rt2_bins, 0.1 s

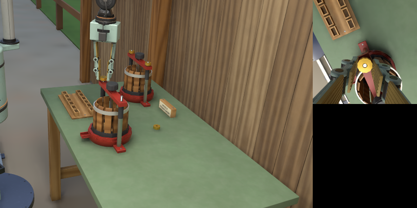R 461 391 263, 0 0 -100, 81 58 0, 33. Base. Camera 1622 -680 832, -57 72 -40, 76 65 9

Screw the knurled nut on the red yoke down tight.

0 128 128 128 128 128 97 253 128 128 128
